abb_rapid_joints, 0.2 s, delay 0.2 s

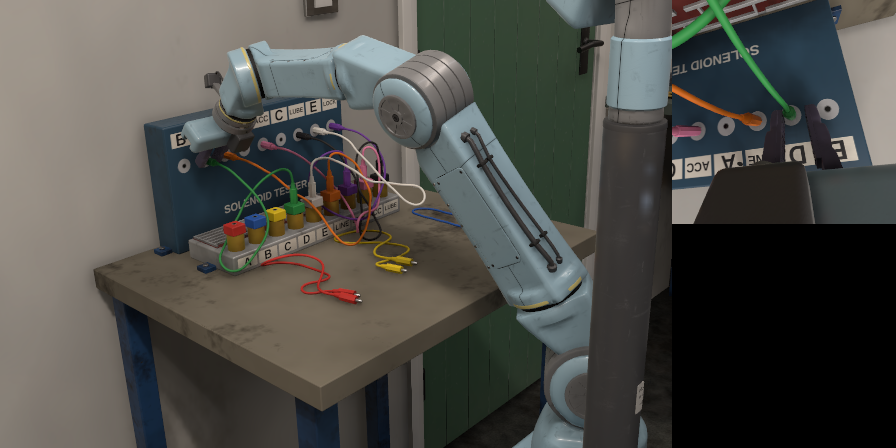R joints -30 28 -33 72 4 51 164, 708 93 159, 65 1 -76, -1 100 1, 22. Torso joints 296. Camera -374 836 504, 69 -64 -34, -69 -72 -5
MoveAbsJ [-30.3,27.6,-33.5,72.5,3.6,51.2,163.6], vmax, fine, tool0;
g_MoveTo 21.5;
Set_torso [295.7];

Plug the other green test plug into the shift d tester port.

MoveAbsJ [-31.2,23.8,-33.5,73.1,-0.1,56.3,158.8], vmax, fine, tool0;
